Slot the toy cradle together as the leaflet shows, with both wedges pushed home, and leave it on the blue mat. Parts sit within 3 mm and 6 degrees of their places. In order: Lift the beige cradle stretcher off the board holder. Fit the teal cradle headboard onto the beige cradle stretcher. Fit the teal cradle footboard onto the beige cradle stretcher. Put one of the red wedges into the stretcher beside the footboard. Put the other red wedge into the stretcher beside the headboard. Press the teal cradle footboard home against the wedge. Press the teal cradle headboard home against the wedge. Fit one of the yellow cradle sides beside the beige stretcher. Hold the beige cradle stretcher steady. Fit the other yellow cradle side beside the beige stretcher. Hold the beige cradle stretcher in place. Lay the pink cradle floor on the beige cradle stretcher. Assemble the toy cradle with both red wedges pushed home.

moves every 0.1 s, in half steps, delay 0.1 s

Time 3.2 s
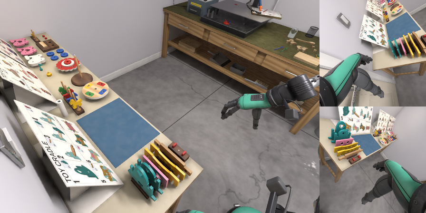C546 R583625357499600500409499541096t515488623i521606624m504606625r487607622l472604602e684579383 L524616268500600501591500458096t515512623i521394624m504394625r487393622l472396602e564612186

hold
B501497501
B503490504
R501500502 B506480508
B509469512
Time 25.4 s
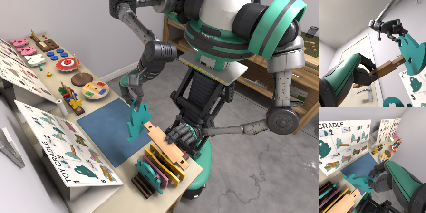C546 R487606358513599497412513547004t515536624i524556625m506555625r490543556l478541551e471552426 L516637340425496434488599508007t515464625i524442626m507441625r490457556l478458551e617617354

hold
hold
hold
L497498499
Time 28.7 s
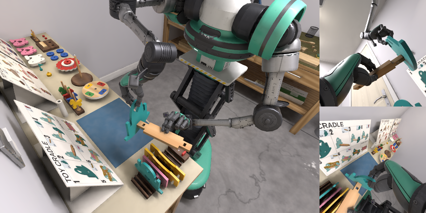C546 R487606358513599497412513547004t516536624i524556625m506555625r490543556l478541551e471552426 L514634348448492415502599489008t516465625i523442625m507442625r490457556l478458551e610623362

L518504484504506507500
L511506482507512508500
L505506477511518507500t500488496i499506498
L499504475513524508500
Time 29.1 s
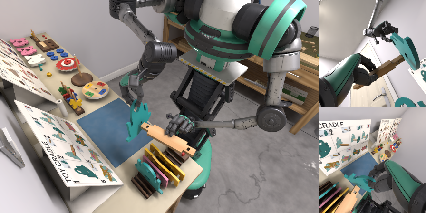C546 R487606358513599497412513546004t516536624i524556625m506555625r490543556l478541551e471552426 L517635345445492417497600493008t516465625i523442625m507442625r490457556l478458551e613622360

L494506473514530510500
L492506473514530510500
L492506475513528508500
L495504483510522505500
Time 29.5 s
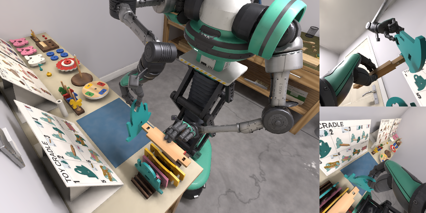C546 R487606358513599497412513547004t516536624i524556625m506555625r490543556l478541551e471552426 L515637340430495428490599503008t515464625i523442625m507442625r490457556l478458551e615619356

L498502488506514505500
hold
Ri498496499l500501500 L500500500
L500500500500500500500
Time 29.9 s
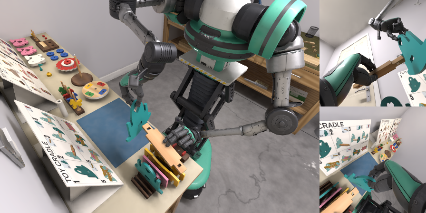C546 R487606358513599497412513547004t516536624i524556625m506555625r490543556l478541551e471552426 L514637337423496436487599510008t515464625i523442625m507441625r490457556l478458551e616617353

hold
hold
hold
hold
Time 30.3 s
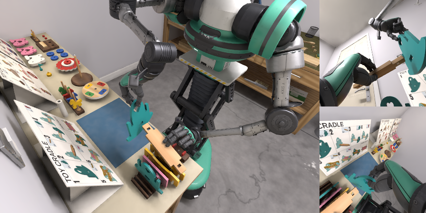C546 R487606358513599497412513547005t516536624i523557625m506555625r490543556l478542551e471552426 L514638337423496437487599510008t515464625i523442625m507441625r490457556l478458551e616617353

L496498501503504497500
L492498502505506494500t502488496
L489496504506508492500
L485498507507510489500
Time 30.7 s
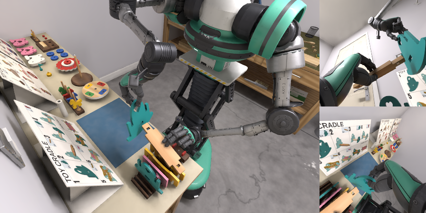C546 R487606358513599497412513547005t516536624i523557625m506555625r490543556l478542551e471552426 L513638337421499438489599512007t515464625i523442625m507441625r490457556l478458551e617616353

L483498507506508492500
L485500505503504495500
L487500500
L491502497
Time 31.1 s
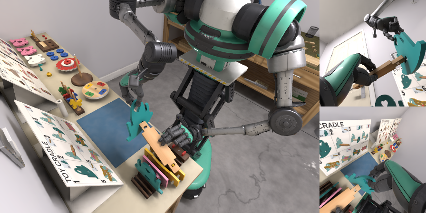C546 R487606358513599497412513547005t516536624i523557625m506555625r490543556l478542551e471552426 L510638339419505442495599516007t515464625i523442625m507442625r490457556l478458551e617615351

L495502497498496501500
Rt499512496 L499504503497494499500
L503502510495490497500
L507500515492484496500
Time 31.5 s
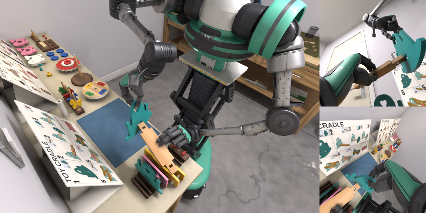C546 R487606358513599497412513547005t516536624i523557625m506555625r490543556l478542551e471552426 L509638338420505440495599515007t515464625i523442625m507442625r490457556l478458551e616616352

L507494521492480494500
L506492525489478493500
L506490525489476493500
L508488525489476493500
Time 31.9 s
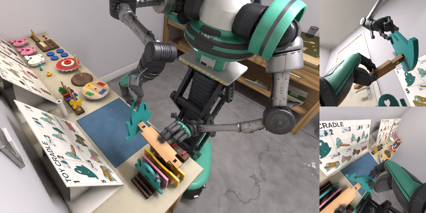C546 R487606358513599497412513547005t515536624i523556625m506555625r490543556l478542551e471552426 L510638342428505431498600509008t515464625i523442625m507442625r490457556l478458551e615618356

L505488524489480493500
L502488520489482491500
L501490516491486492500e493504504
L500490515491492492500
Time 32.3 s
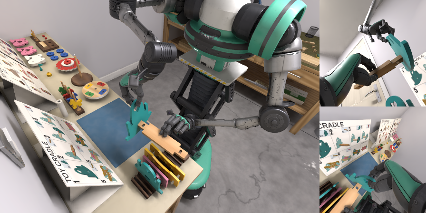C546 R487606358513599497412513547005t515536624i523556625m506555625r490543556l478542551e471552426 L512635346440503420503600501008t515464625i523442625m507442625r490457556l478458551e614621359

L497492509494496494500
L498494507496498495500
hold
L501498502
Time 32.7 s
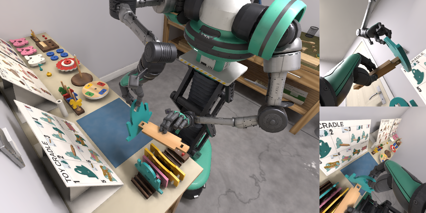C546 R487606358513599497412513546005t515536624i523556625m506555625r490543556l478542551e471552426 L512634348444502417508600497008t515464625i523442625m507442625r490457556l478458551e613621359

hold
hold
L499498503
L497498505497498499500
L494496508
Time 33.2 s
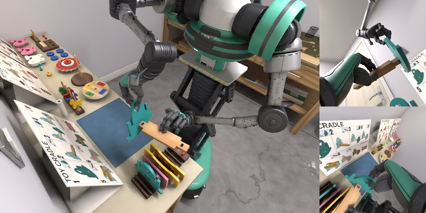C546 R487606358513599497412513547005t515536624i523556625m506555625r490543556l478542551e471552426 L511634349443502418508600497008t515464625i523442625m507442625r490457556l478458551e613621359

L491496511497498499500
L485496513499498498500
L483498514
L485498511499500498500
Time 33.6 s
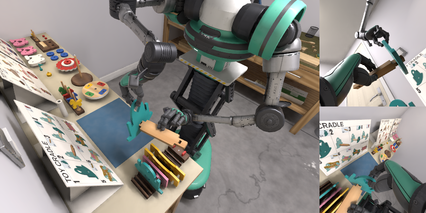C546 R487606358513599497412513547005t515536624i523556625m506555625r490543556l478542551e471552426 L509633351445502417510599496008t515464625i523442625m507442625r490457556l478458551e612622361

L487498510
L490498507
L493500504
L497500503
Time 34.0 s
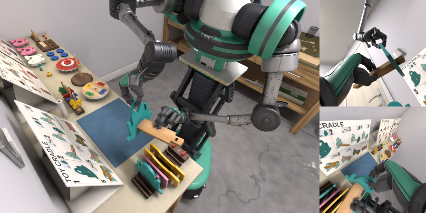C546 R487606358513599497412513547005t515536624i523556625m506555625r490543556l478542551e471552426 L507633352445502417510599496008t515464625i523442625m507441625r490457556l478458551e609623362

hold
L500498500
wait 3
L499502503501500504500
L497506503504500507500
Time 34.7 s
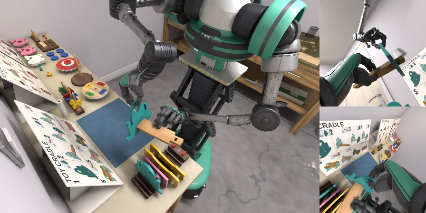C546 R487606358513599497412513547005t515536624i523556625m506555625r490543556l478542551e471552426 L506633352445502417510599496008t515464625i523442625m507441625r490457556l478458551e609623362

L495510506509498514500
L494514506512498517500
L494514506512498519500
L493514504512498519500t501490497i500504499m499503499
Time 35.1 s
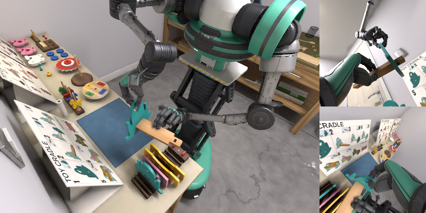C546 R487606358513599497412513547005t515536624i523556625m506555625r490543556l478542551e471552426 L505635353445501416502600501008t515464625i523442625m507441625r490457556l478458551e605625365

L495510504511500515500t500497499i500501500m500501500
L497506503507500508500t500501500i500499500m500499500
L501502502503500503500t500501500
Lt500501500i500498500m500498500
